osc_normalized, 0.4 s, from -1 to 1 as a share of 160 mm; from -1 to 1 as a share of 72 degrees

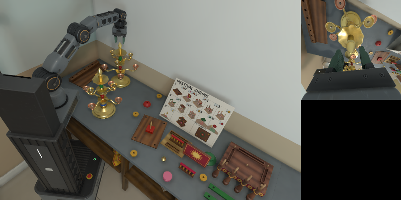R 567 -310 1149, 0 0 -100, -1 -100 0, 44. Base. Camera -755 -570 1879, 71 -1 -70, 8 -99 9

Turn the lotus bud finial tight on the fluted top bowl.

[-0.274, -0.127, 0.182, 0.000, 0.000, 0.000, 0.06, 0.000, 0.000, 0.000]
